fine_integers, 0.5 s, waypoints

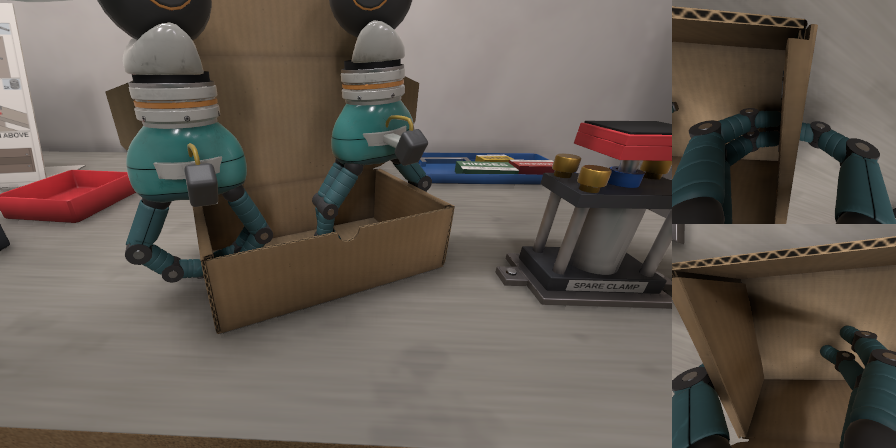R 487 -209 23, 1 -9 -100, -1 100 -9, 94, tips 0 -53 146, 12 68 145, -12 49 146. L 480 -22 13, 0 0 -100, -5 100 0, 5, tips 0 12 128, 12 -9 129, -12 -10 129. Base. Head -22 27. Camera 189 -34 201, 83 -34 -45, -38 -92 0
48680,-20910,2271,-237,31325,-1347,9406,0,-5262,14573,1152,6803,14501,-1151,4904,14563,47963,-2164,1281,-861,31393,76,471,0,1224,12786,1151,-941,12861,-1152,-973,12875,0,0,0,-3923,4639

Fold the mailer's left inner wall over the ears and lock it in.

48546,-21180,1289,-190,31366,-1959,7942,0,-4554,14618,1152,5709,14789,-1152,4307,14650,47941,-2446,1236,-858,31431,25,2360,0,2316,13025,1152,-1935,12974,-1151,-1968,12988,-3,-7,-1,-3919,4641
